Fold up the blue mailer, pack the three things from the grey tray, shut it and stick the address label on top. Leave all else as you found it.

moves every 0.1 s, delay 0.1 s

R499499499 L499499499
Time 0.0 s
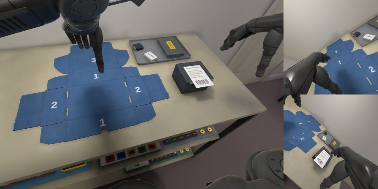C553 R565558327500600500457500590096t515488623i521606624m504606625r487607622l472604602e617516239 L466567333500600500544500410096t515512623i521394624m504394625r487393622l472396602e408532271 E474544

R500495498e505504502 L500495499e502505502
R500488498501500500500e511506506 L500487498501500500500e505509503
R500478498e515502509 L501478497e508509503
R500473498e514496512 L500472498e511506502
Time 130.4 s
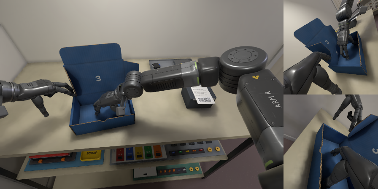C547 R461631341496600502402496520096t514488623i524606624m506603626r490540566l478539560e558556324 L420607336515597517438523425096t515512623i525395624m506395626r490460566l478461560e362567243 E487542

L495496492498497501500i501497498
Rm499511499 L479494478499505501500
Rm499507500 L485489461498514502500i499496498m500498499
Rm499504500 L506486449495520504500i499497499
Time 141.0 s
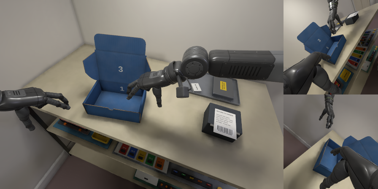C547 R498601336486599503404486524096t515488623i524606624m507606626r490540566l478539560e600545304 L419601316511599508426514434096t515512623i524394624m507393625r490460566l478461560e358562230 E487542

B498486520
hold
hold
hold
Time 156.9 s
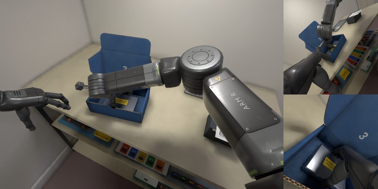C547 R471629357514599498524499597096t515487623i520606624m504601625r488601622l472598605e533556322 L420601316511599508426514434096t515512623i524394624m507393625r490460566l478461560e359562230 E487542

Rt500499500i500499500m500501500r500501500
Ri500500499
Rt500499500i500502499m500502500r500502500l500502499
Ri500505498m500503500r500503500l500503499
Rt500499500i500504498m500504500r500504500l500503498
Rt501497498i501511494m500507498r500508498l501505497
Ri502511493l500507496
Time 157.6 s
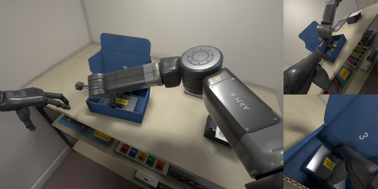C547 R471630357514599498524499597096t514484622i520609623m504604625r488604622l472601604e533556322 L420601316511599508426514434096t515512623i524394624m507393625r490460566l478461560e359562230 E487542

Rt500499499i502511492m500504498l500506496
Rt500501500i501505496m500503499
R502487500i500500499l500502499
R502468500i500496502l499502499
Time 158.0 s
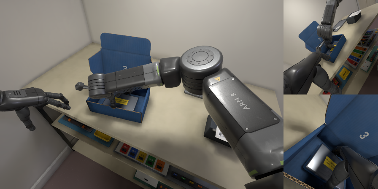C547 R471630357514599497524500597096t515483620i521617617m504610623r488611620l473605601e533556322 L420601316511599508426514434096t515512623i524394624m507393625r490460566l478461560e359562230 E487542

R500451494i500495502e504472500
R497443485i500496502l499502499e502466498
R506453473500496500500i500497502l500501499e514471499
R523468465499491501500t500499500i500497502e535478501
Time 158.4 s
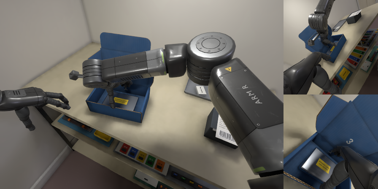C547 R470611353513599497524499597096t515484621i521612620m504611623r488611620l472608600e537544321 L420601316511599508426514434096t515512623i524394624m507393625r490460566l478461560e359562230 E487542

R543485465499485501500l500501499e555484501
R557493471498481501500l500502499e571488497
R564498475498479501500
R566499475498479501500
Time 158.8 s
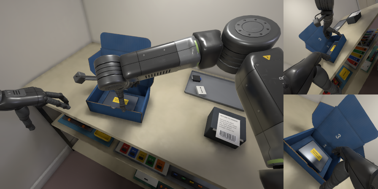C547 R488605341513599499502501600096t515484621i521610622m504611623r488611620l472607601e563539320 L420601316511599508426514434096t515512623i524394624m507393625r490460566l478461560e359562230 E487542

R565499480498478502500
R564498487498476502500e590507459
R563500503498473502500e588511447
R560500521498471502500
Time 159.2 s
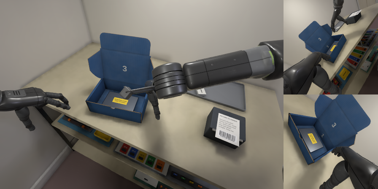C547 R510605334510599500475502597096t515484621i521610622m504611623r488611620l472608600e590541311 L420601316511599508426514434096t515512623i524394624m507393625r490460566l478461560e359562230 E487542

R551501529498473501500
R539499528499478501500
R529500523499482501500
R526500522500484501500
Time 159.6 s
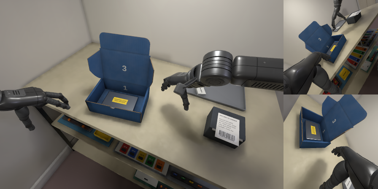C547 R531605345507600501440503580096t515484621i521610622m504611623r488611620l472608600e614547290 L420601316511599508426514434096t515512623i524394624m507393625r490460566l478461560e358562230 E487542

R526500521500485501500
R527500521500485501500
R527500520499484501500
R526500520499484501500
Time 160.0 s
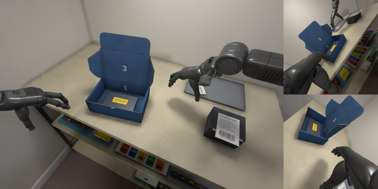C547 R542605354505600502424503565096t515484621i521610622m504611623r488611620l472608600e617549286 L420601316511599508426514434096t515512623i524394624m507393625r490460566l478461560e359562230 E487542

R526500521500484501500e499500502
R526500521500484500500
R526499520500484500500
R526500520499484501500
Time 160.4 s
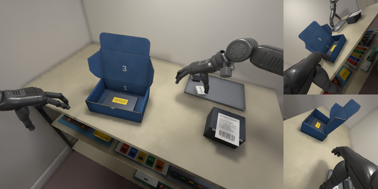C547 R552605362504600502412502547096t515484621i521610622m504611623r488611620l472608600e615550289 L420601316511599508426514434096t515512623i524394624m507393625r490460566l478461560e359562230 E487542

R529500523499483501500
R533501527499480501500
R535501529499478501500
R532512526500480501500
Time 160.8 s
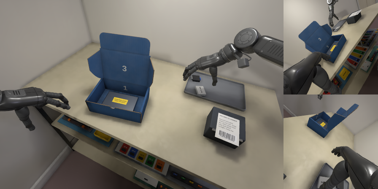C547 R564606372501600500403501523096t515484621i521610622m504611623r488611620l472608600e608552298 L420601316511599508426514434096t515512623i524394624m507393625r490460566l478461560e359562230 E487542

R528527523500483501500
R519527514500489500500
R509513506
hold
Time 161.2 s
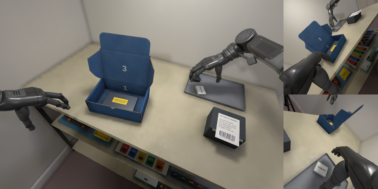C547 R574615380499600500400499503096t515484621i521610622m504611623r488611620l472608600e597558307 L420601316511599508426514434096t515512623i524394624m507393625r490460566l478461560e359562229 E487542

hold
hold
hold
hold
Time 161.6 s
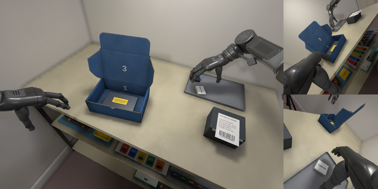C547 R574615380500600500400500503096t515484621i521610622m504611623r488611620l472608600e597558307 L420601316511599508426514434096t515512623i524394624m507393625r490460566l478461560e359562230 E487542

R499499499
hold
hold
hold
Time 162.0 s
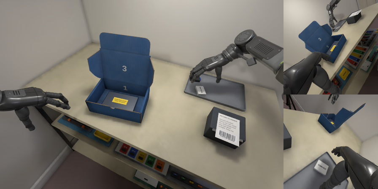C547 R574615380500600500400500503096t515484621i521610622m504611623r488611620l472608600e597558307 L420601316511599508426514434096t515512623i524394624m507393625r490460566l478461560e359562230 E487542

hold
Rl500501499
Ri500500501m500499500r500499500
Rt500502501i501498502m501498501r500480501l500492504
Rt500503502i502496502m502497502r500448490l503463508
Rt500504502i502496502m502497502r502434461l506436488
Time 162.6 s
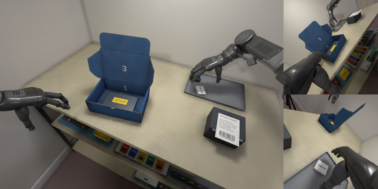C547 R574615380500600500400500503096t515485622i522608623m505609624r487586620l473596605e597558307 L420601316511599508426514434096t515512623i524394624m507393625r490460566l478461560e359562230 E487542

Rm502497501r502455450l506442460
Rr502482462l502470457
Rm500499500l502494475
Rr501499493l502500493
